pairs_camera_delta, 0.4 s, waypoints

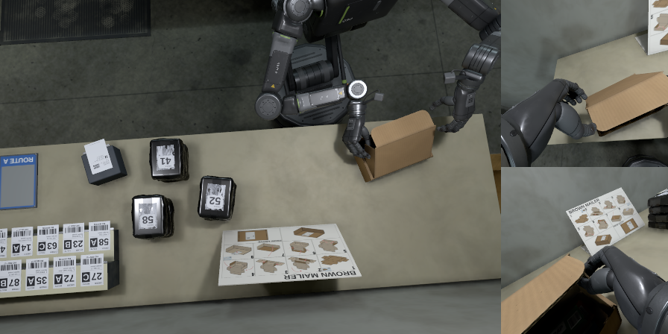R 409 -47 1236, 58 74 35, -68 67 -29, 0, tips 16 39 124, 21 56 126, 5 51 124, -13 47 121, -28 50 109. L 604 -159 1145, -26 18 95, -35 -93 8, 55, tips 15 -12 124, 21 -82 125, 4 -82 125, -12 -83 121, -27 -84 109. Base. Camera 1339, 0 -15 -99

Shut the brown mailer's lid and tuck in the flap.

R: position x=+0 y=+1 z=+3 rotation rx=+0.5 ry=-0.4 rz=-0.3 thumb thumb_x=+0 thumb_y=+13 thumb_z=-4 index index_x=-1 index_y=-13 index_z=-5 middle middle_x=+0 middle_y=-5 middle_z=-3 ring ring_x=+0 ring_y=+0 ring_z=+0 little little_x=+0 little_y=-1 little_z=+0 | L: position x=-49 y=+24 z=-3 rotation rx=+8.8 ry=+7.1 rz=+10.1 grip=+1 thumb thumb_x=+0 thumb_y=+0 thumb_z=+0 index index_x=+0 index_y=-1 index_z=+0 ring ring_x=+0 ring_y=+0 ring_z=+0 little little_x=+0 little_y=+0 little_z=+0 | base forward=+0 left=+0 turn_left=+0.0
